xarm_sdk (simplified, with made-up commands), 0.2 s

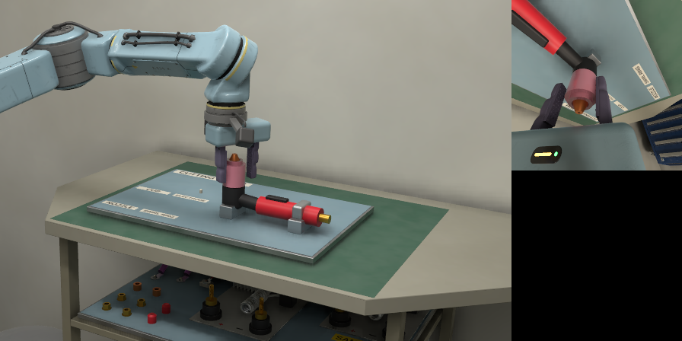R 453 -394 86, 0 0 -100, -87 49 0, 48. Camera -591 -971 443, 86 43 -28, 45 -89 4
arm.set_servo_cartesian([452.8, -394.4, 86.2, -179.9, -0.1, -119.4])
arm.set_gripper_position(565)

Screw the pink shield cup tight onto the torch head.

arm.set_servo_cartesian([452.2, -395.4, 84.0, -179.8, 0.2, -117.2])
arm.set_gripper_position(592)
